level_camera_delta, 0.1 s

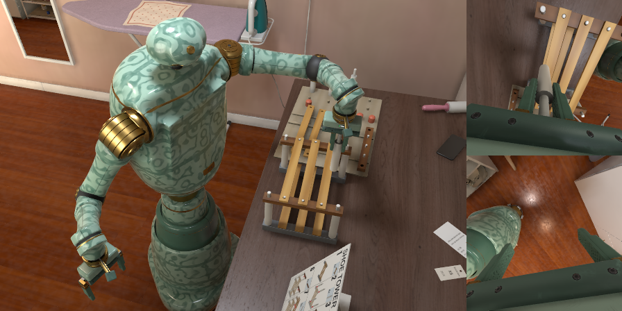R -413 1185 700, 0 100 0, -60 0 -80, 110. L 302 984 1044, 0 100 1, -96 0 27, 25. Base. Camera 1305, -2 70 72, 100 3 0

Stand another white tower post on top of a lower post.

R500500500500500500500 L497499435499500500476 B500500500
